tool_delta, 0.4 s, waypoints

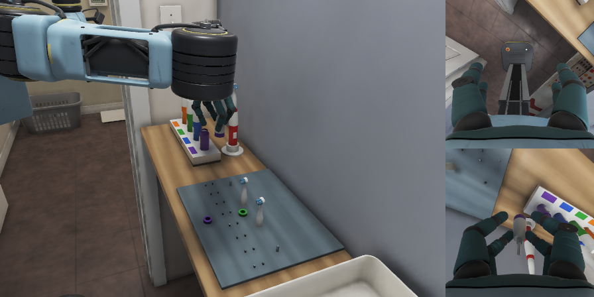R -13 347 783, 9 99 9, -75 1 66, 35, tips 19 -26 131, 19 26 131, -19 16 130, -19 -17 130. L -348 217 787, 0 100 0, 83 0 -56, 112, tips 19 66 131, 19 -66 131, -19 -66 131, -19 66 131. Base. Camera 494, 1 48 88, 100 -2 0

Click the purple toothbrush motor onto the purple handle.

R495562496498495485500i500500500m500482492r500519492 L500500500500500500500 B500500500
